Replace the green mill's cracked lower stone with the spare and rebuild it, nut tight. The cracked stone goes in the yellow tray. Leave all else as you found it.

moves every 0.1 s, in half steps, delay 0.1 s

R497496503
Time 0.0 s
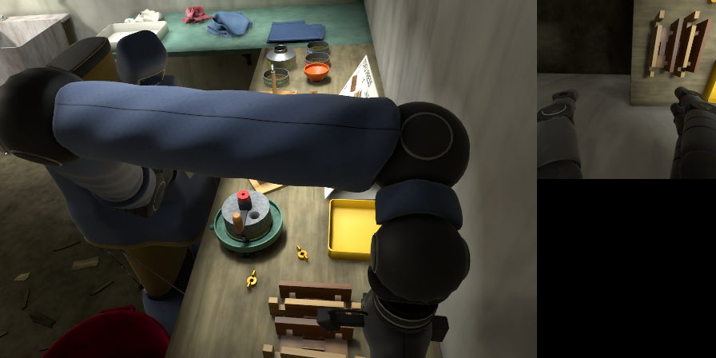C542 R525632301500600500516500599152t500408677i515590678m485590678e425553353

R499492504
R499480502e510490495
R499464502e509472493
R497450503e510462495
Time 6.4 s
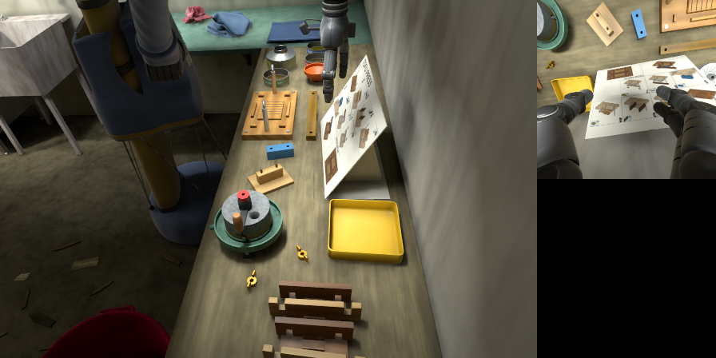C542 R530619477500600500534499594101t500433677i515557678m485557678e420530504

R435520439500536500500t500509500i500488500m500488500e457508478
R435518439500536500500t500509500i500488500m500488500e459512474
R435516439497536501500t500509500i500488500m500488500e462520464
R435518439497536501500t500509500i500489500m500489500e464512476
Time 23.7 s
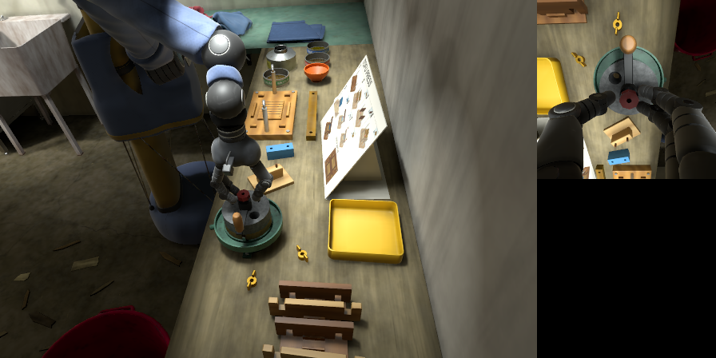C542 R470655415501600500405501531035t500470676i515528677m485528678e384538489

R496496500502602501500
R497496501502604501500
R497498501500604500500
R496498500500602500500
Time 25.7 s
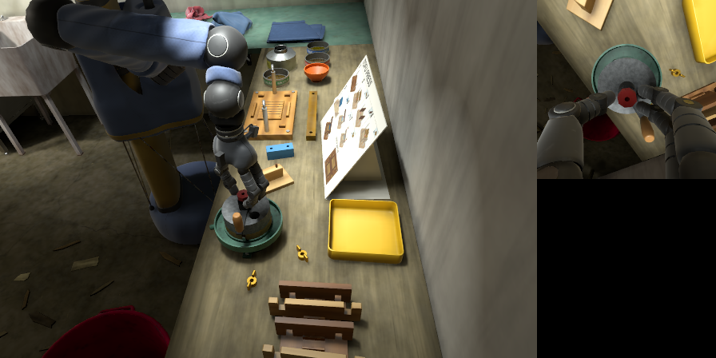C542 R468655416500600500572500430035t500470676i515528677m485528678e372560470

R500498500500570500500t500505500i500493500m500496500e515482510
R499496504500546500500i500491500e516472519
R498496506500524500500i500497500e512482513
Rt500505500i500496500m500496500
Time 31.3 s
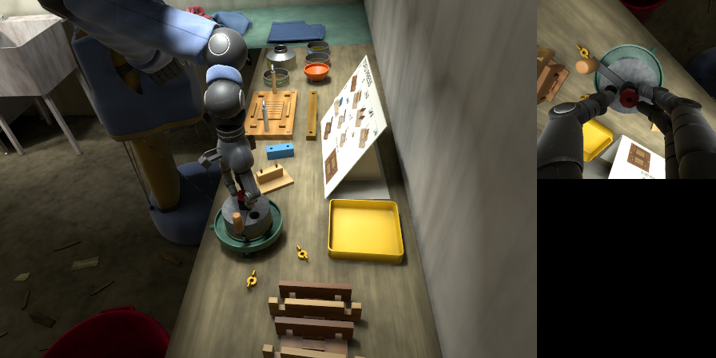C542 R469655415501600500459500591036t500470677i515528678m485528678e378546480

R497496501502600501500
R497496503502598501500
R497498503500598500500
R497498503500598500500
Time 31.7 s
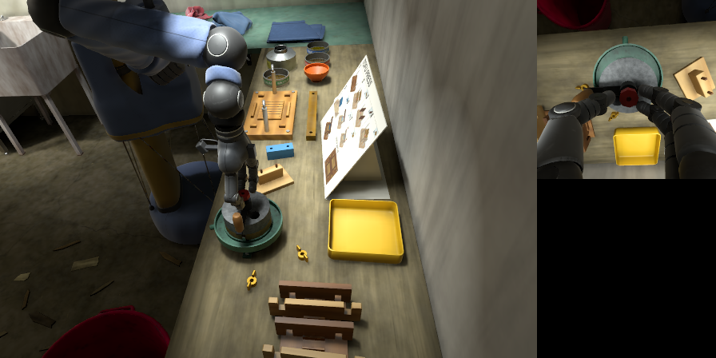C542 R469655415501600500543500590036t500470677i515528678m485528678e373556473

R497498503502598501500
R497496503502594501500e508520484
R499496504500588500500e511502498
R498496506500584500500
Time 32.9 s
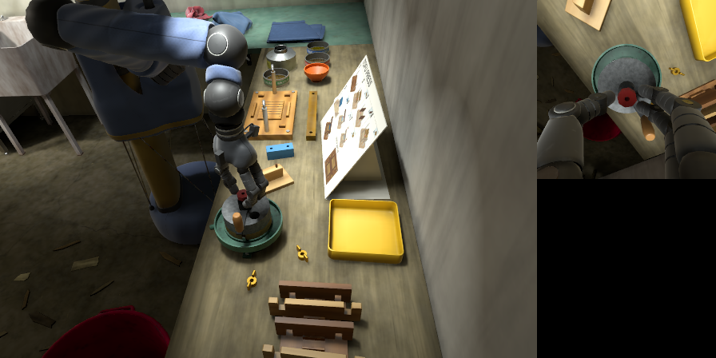C542 R469655416500600500564500423036t500470677i515528678m485528678e372561470

R499496504501588498500
R499496504500594500500t500502500i500498500m500498500e504524482
R499498502500574500500t500505500i500494500m500494500e511512489
R501498503500546500500t500505500e514490503
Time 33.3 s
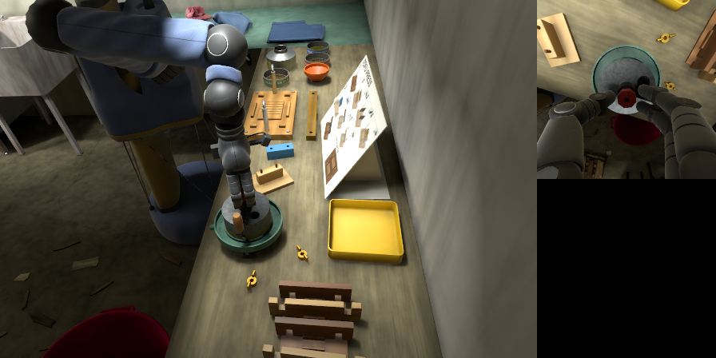C542 R469655416500600500510500400034t500471677i515528678m485527678e372562469

R499494502500522500500t500505500i500494500m500494500
R499494502t500501499i500499499m500499499e510496502
Rt500504499i500498499m500498499
Rt500507497i500496498m500496498
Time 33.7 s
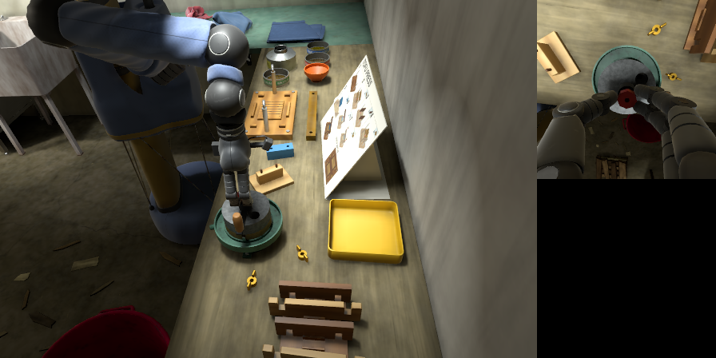C542 R469655416500600500495500400026t500474677i515522678m485522678e373559471

Rt500510497i500494498m500494498
hold
Rt500510497i500495499m500494499
R497496501500472500500
R497496501500432500500m500494498
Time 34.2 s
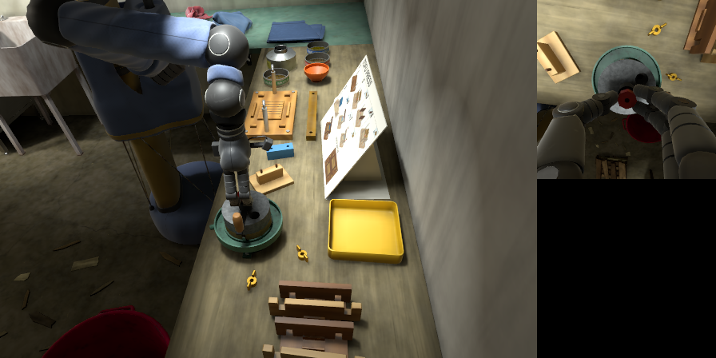C542 R469655416500600500504500400023t500475676i515520677m485520678e373558471

R497496501500408500500m500495498
R496496500500400500500e518470522
R496496500498398499500
R496496500498398499500
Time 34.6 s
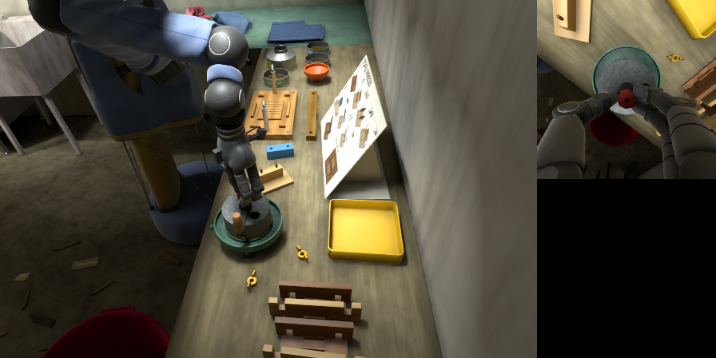C542 R469655416500600500562500421022t500475676i515520677m485520677e375553475

R496496499500398500500e525470524
R497496497500398500500
R497496497500398500500
R498496499500398500500i500493498m500495499e531468526
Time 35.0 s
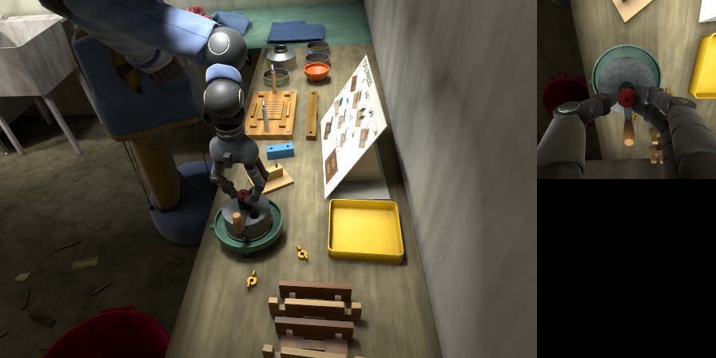C542 R468655416500600500600500497021t500476676i515521678m485519677e379544483

R498496499498398499500
R498496499498398499500
R498496499498398499500e538472529
R498498499500400500500
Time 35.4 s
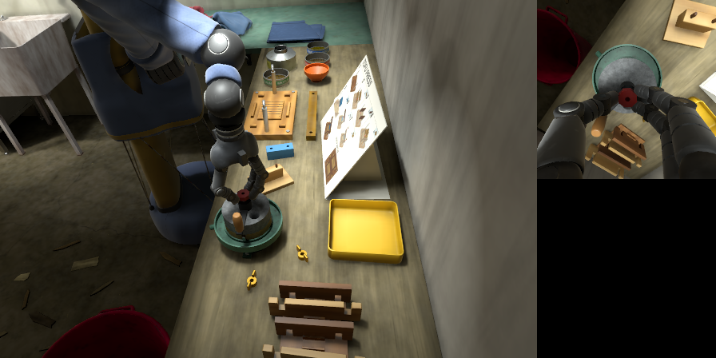C542 R469655415500600500580500561021t500477676i515521678m485519677e383538488

R500496500500400500500
R500496500498400499500i500491497
R500498500498400499500
R498498499500400500500e545480528
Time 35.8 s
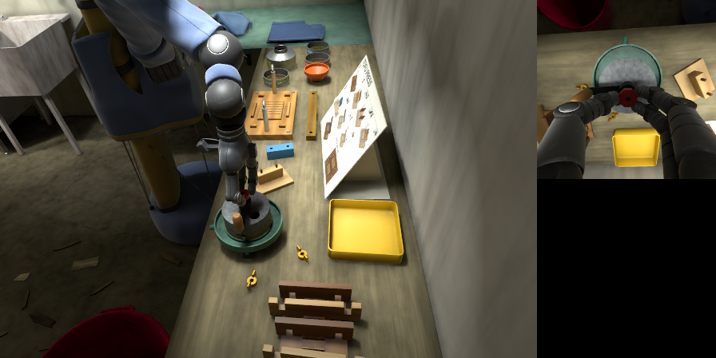C542 R469655415500600500505500600020t500478676i515522678m485519677e393530498

R500496500499400497500
R500496500499402497500e526494512
R498496499498406499500e511506498
R500498500498408499500e505508491
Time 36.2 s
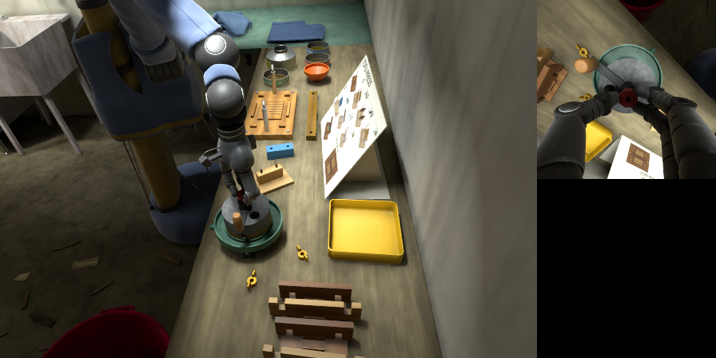C542 R469655415500600500436500576020t500478676i515522678m485520678e398526503

R499496502498410499500e504508489
R497496501500408500500e504508489
R498498499500408500500e504508489
R500496500498410499500e504508489
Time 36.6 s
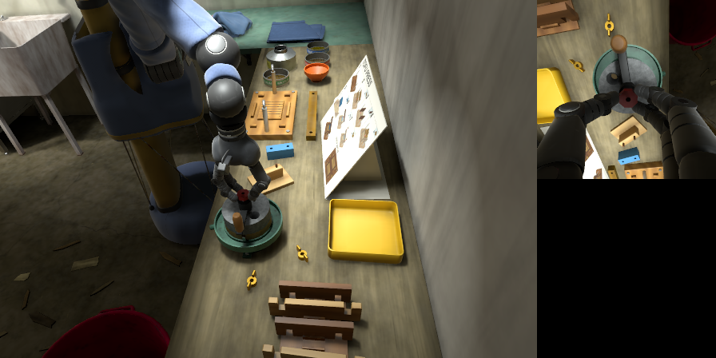C542 R469655416500600500401500517020t500478676i515522678m485520678e398526503

R500496500498410499500e502508490
R498496499498408499500e502508490
R498496499500410500500e502508490
R498494499500410500500e500510487
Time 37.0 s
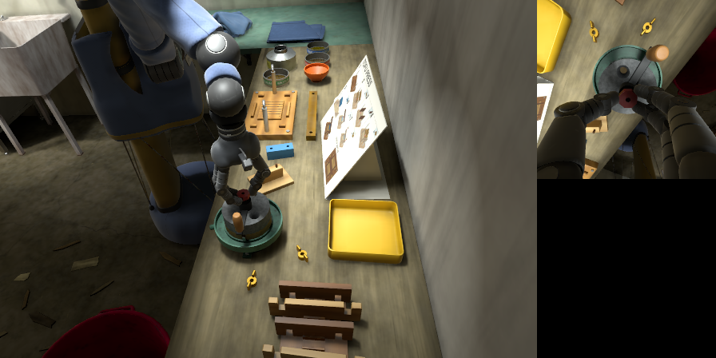C542 R469655416500600500410500457020t500478676i515521678m485520678e398526503

R500494500500408500500e500508489
R499492502499410497500e502508490
R497492501499410497500e502506490
R498492499500416500500e502508488
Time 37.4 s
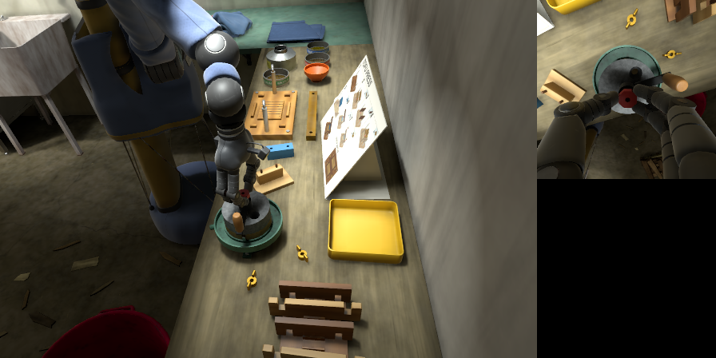C542 R469654416500600500458500409020t500477676i515520677m485520678e397526503

R500492500500442500500e505510487
R499492502500472500500e505508491
hold
hold
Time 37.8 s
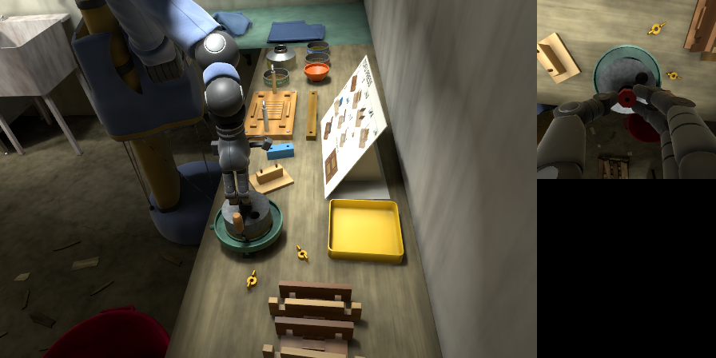C542 R469654416500600500494500400020t500477676i515519677m485519678e396526503

hold
R499494502t500504499i500497499m500497499
R499496502t500499500i500499500m500499500
Rt500498500i500502500m500502500
R499496502498508499500t500497500i500503500m500503500
R502496501498546499500t500497500i500504500m500504500
R502498501501586498500t500495500i500506500m500507500
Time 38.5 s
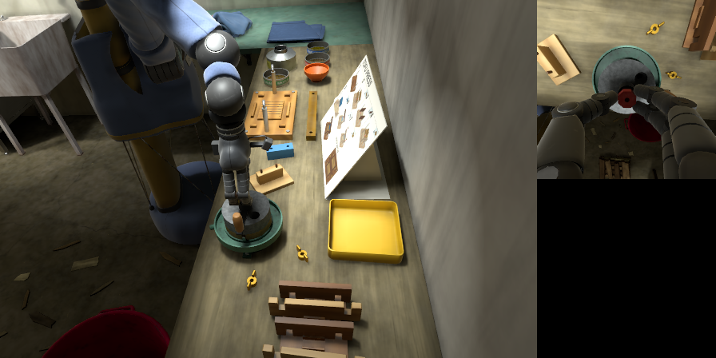C542 R469654416500600499487499401026t500474676i515521677m485522678e396526503

R500498500501604498500t500497500i500506500m500507500
R498498499500608500500m500505500e472540449
R499496502502608501500m500502500
R499496502502606501500
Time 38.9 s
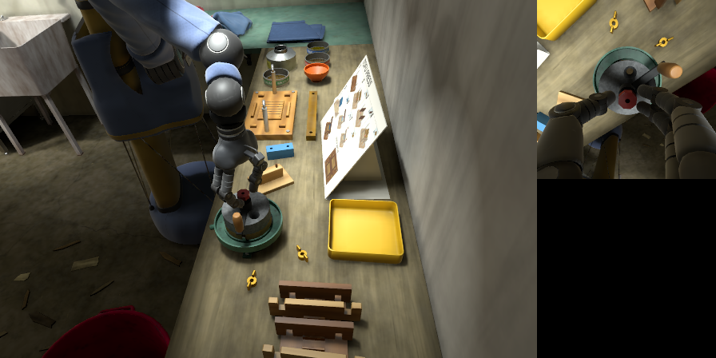C542 R470654416501600500414501448036t500470677i515528677m485529678e386534492

R498496499500606500500i500501501
R498496499500606500500
R498496499500604500500
R498498499500602500500
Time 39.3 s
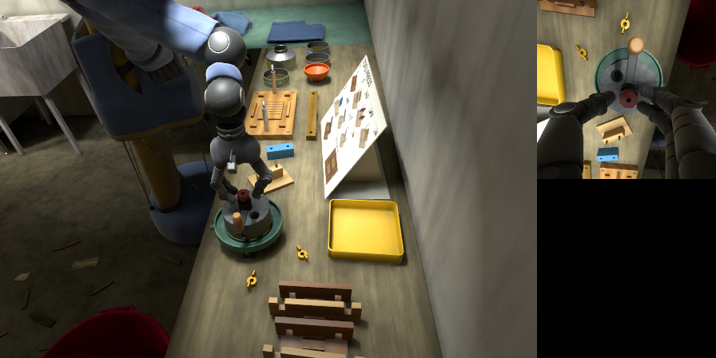C542 R470654415501600500401501517036t500470677i515529678m485529678e381540486

R497498501502602501500
R496498500502602501500
R497498501500600500500
R497496501500598500500
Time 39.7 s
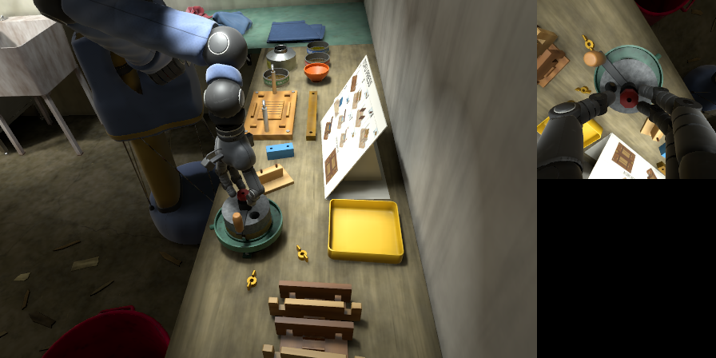C542 R469654415501600500442501582036t500470676i515529678m485529678e377549478

R497496501502598501500
R497498503502596501500
R495498502499596502500
R497496503500596500500
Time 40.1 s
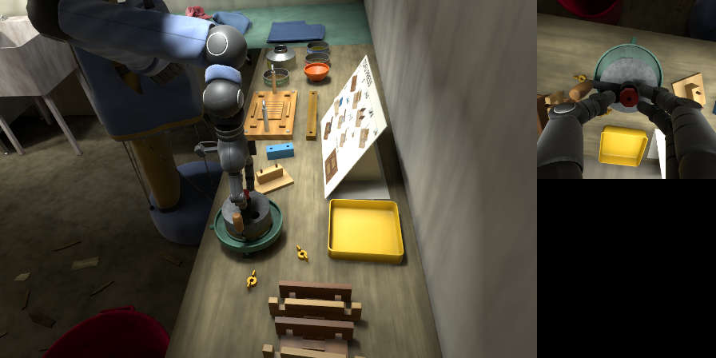C542 R469654415501600500513500599036t500470677i515529678m485529678e373556473

R497496503500596500500e504526482
R497498503502592501500e512506496
R499498504502586501500
R497496503500584500500e507508492
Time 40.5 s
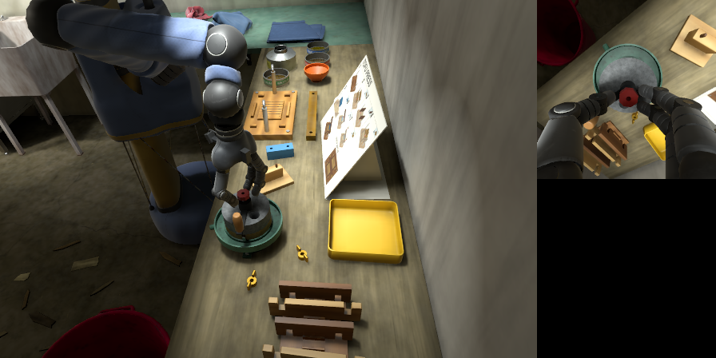C542 R469654415500600500581500559036t500470676i515529678m485529678e372561470

R497498501500584500500e508496501
R497496503500582500500
R499498504500582500500e505512491
R499498504501582498500e508498501
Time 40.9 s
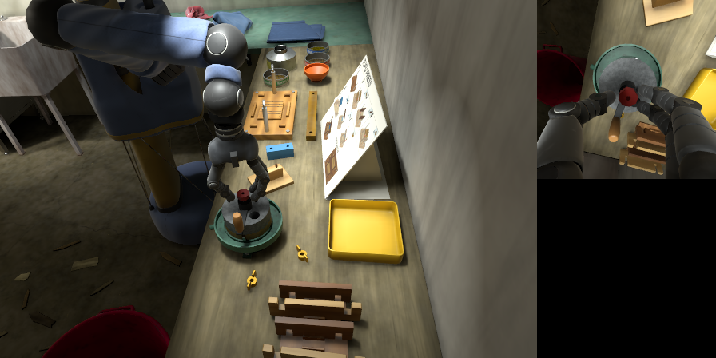C542 R468654415500600500600500507036t500470676i515529678m485529678e372560470

R499496504501582498500
R500496504500582500500e507512492
R501498503500582500500e513498500
R499498504500582500500
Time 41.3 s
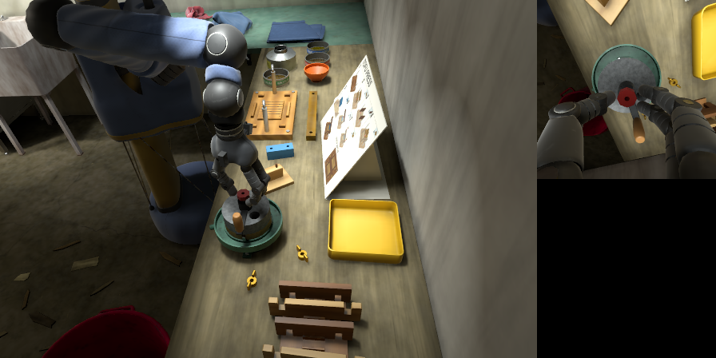C542 R469655416500600500585500447036t500470676i515529678m485529678e372561470

R499496504500584500500e503520486
R499498502501574498500t500505500i500494500m500493500e508502496
R499496502500550500500m500490500e513482511
R499494504500526500500t500505500i500494500m500495500e515482512
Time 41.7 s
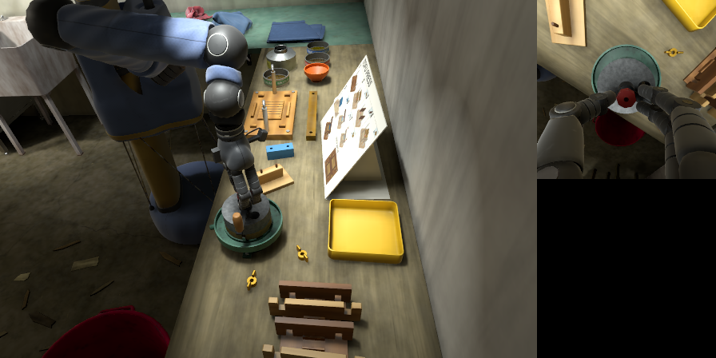C542 R469655416500600500539500408029t500473677i515525678m485524678e373559471

R500496504500510500500t500499500i500494500m500495500
Rt500503499i500498499m500500499
Rt500506498i500496498m500497499
R497498501501480498500t500511497i500495498m500494498
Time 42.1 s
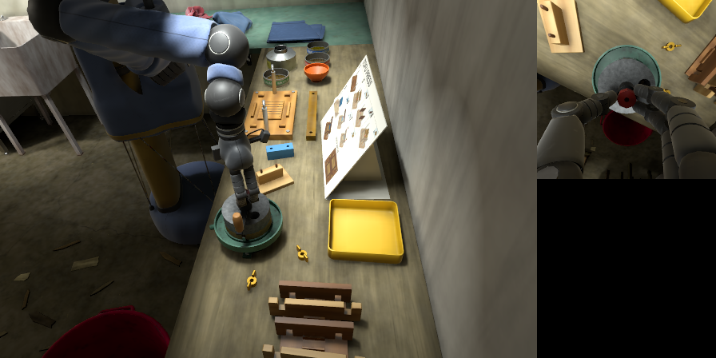C542 R469654416500600500535500406025t500474677i515521678m485521678e374557472

R497496501500440500500t500510497i500495498
R497496501498410499500t500510497i500494498m500494498e517472517
R497496501498400499500
R496496500500402500500
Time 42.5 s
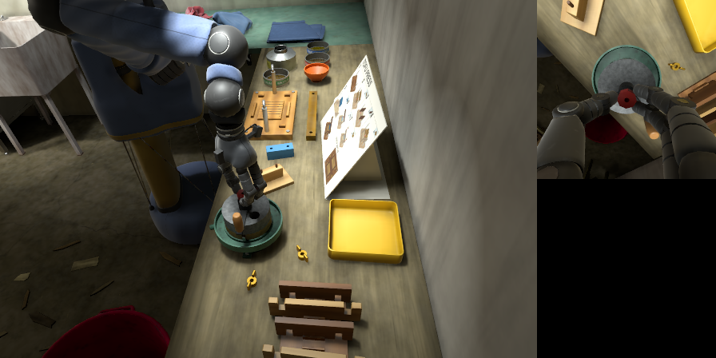C542 R469655416500600500575500434023t500475676i515520677m485520677e374553475

R498496499500412500500
R498496499498416499500e514488509
R496496499498412499500
R496496499500404500500
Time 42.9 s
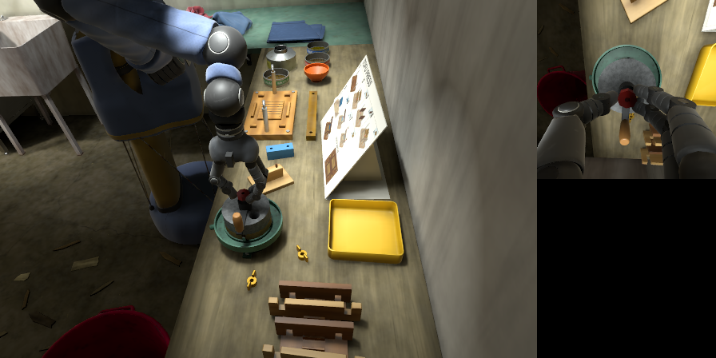C542 R468654416500600500600500505022t500476676i515521677m485520677e377546481

R498496499500402500500
R498496499500402500500
R498496499498400499500e534470528
R497496501498398499500i500491497
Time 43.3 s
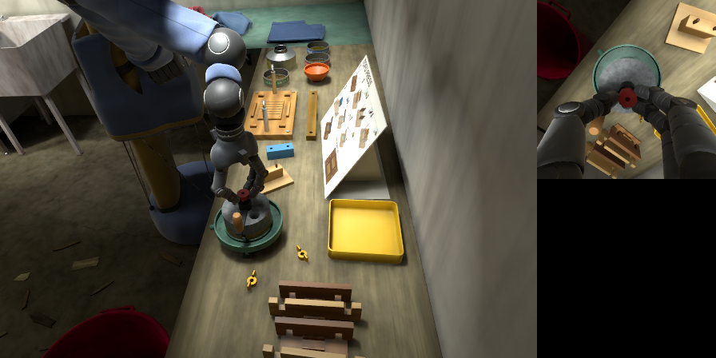C542 R469654415500600500575500566022t500477676i515522678m485520677e381541485

R499496502500400500500
R498496499500402500500
R497496501498400499500
R497496501498400499500
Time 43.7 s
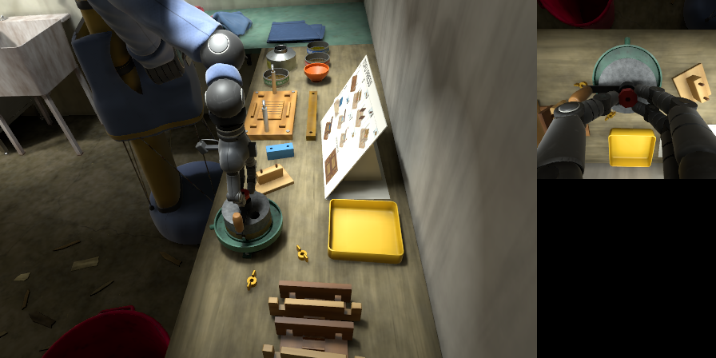C542 R469654415500600500508500600021t500477676i515522678m485520677e388533493

R497496501500400500500e545480529
R497496501501400498500
R497496501499402497500e530490516
R498496499498404499500e516500502
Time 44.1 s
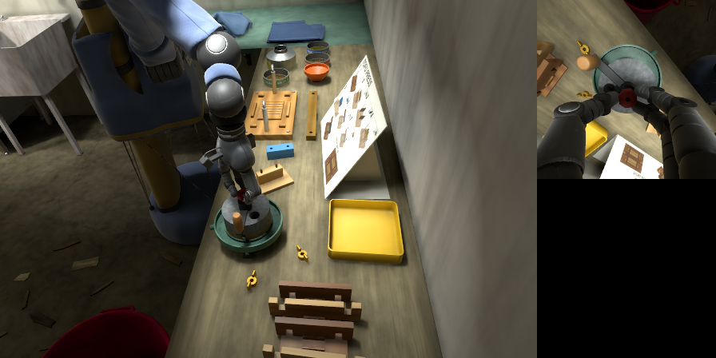C542 R469654416500600500430500571021t500477676i515522677m485520677e397526503

R498496499498406499500e507506492
R497496501500408500500e503508491
R497496501500410500500e502508488
R497496501500410500500e502508488
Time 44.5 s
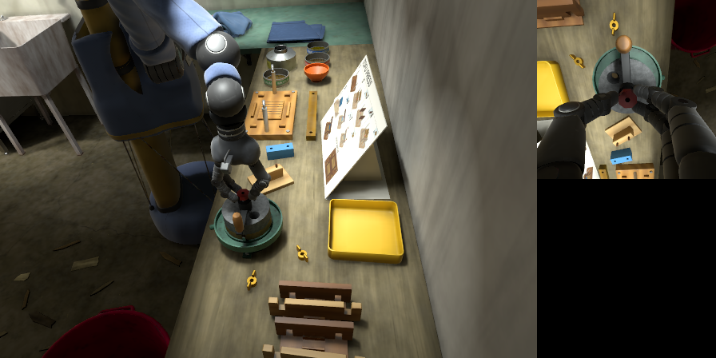C542 R469654416500600500401500516021t500477676i515520677m485520677e398526503

R497496501498410499500e502508490
R497494501499410497500e502508490
R497494501500410500500e502508488
R497494501500410500500e504510489
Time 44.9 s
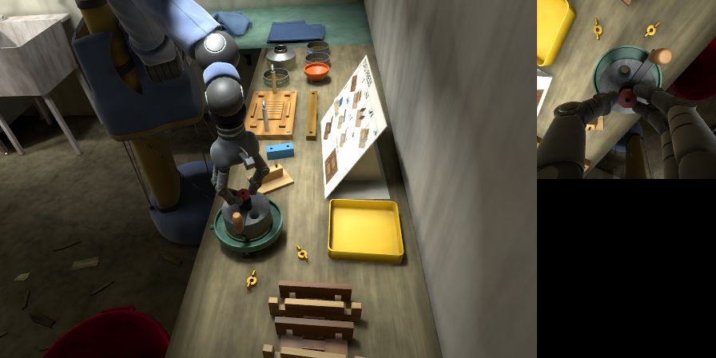C542 R469654416500600500414500449021t500477676i515520677m485520677e397526503

R497492501500410500500i500494498e503508491
R497492501500410500500e502508488
R497492501500410500500e502508488
R497492501498428499500e503508491
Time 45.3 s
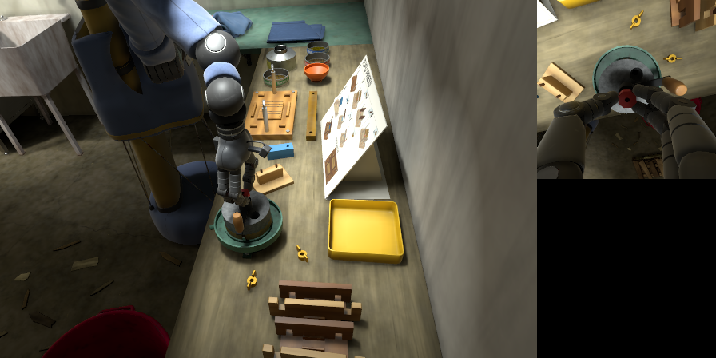C542 R469654416500600500466500406021t500476676i515519677m485520677e396526503

R497492501498458499500e505508491
R497492501500484500500
R497492501500496500500
hold
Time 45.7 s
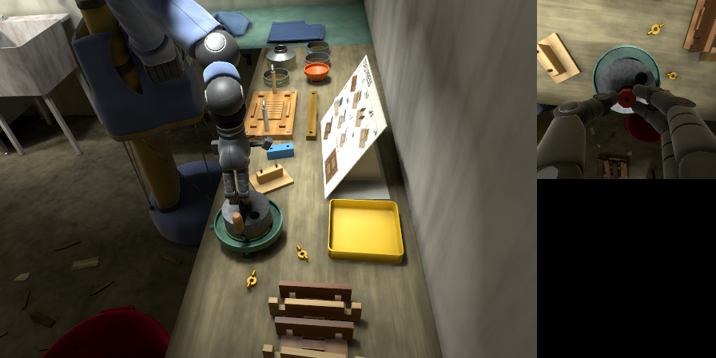C542 R469654416500600500494500400021t500476676i515519677m485519677e396526503

hold
R497494501t500504498i500498499m500498499
R497496501t500499500i500499500m500499500
Rt500499500i500502500m500502500
R497496501500506500500t500498500i500503500m500503500
R499496502500540500500t500497500i500504500m500504500
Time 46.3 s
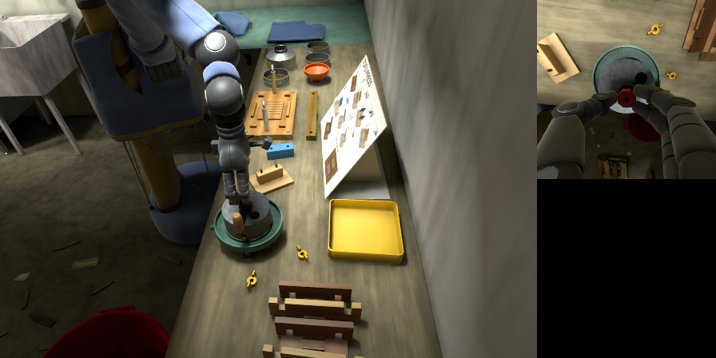C542 R469654416500600500493500400024t500474677i515520677m485521677e396526503

R499498502501576498500t500495500i500506500m500506500
R500498500501592498500i500506501
R498498499500596500500t500498500m500504501
R499498502500596500500e477538453
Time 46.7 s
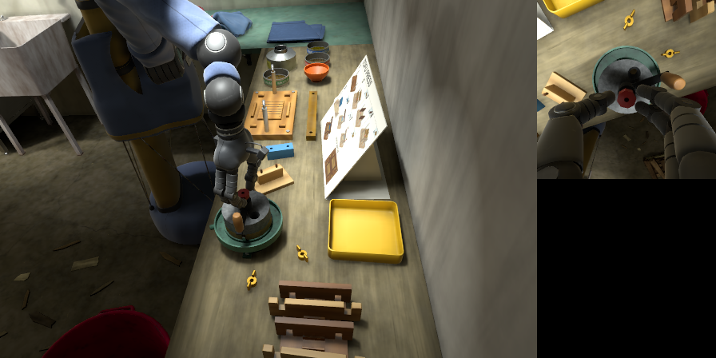C542 R469654416501600500433500426035t500469677i515527678m485527678e389531496

R499496502500594500500
R499498502500594500500i500501500m500501500
R499498502500594500500
R498498499502594501500
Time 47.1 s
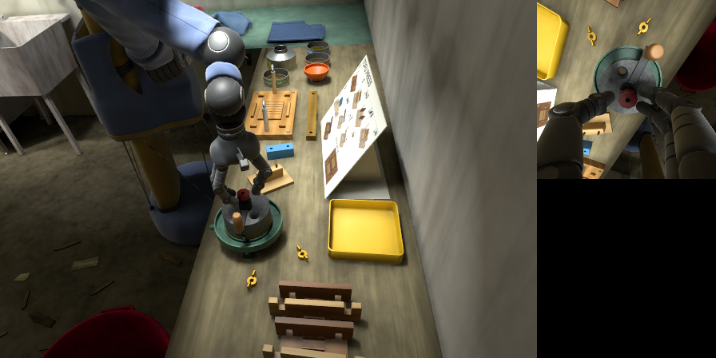C542 R469654416501600500402501481036t500469677i515528678m485528678e384537489

R498496499502594501500
R497498501500594500500
R497498501500594500500
R496498500500594500500
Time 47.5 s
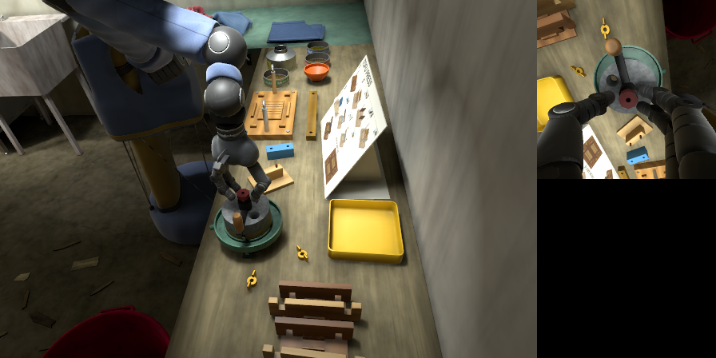C542 R469654415501600500419501559037t500469677i515528678m485528678e378546481

R496496500500588500500t500504500i500496500m500496500
R497496501500564500500t500505500i500495500m500495500
R497496501500538500500t500505500m500495500e512510490
R499498504502516501500t500505500i500495500m500495500
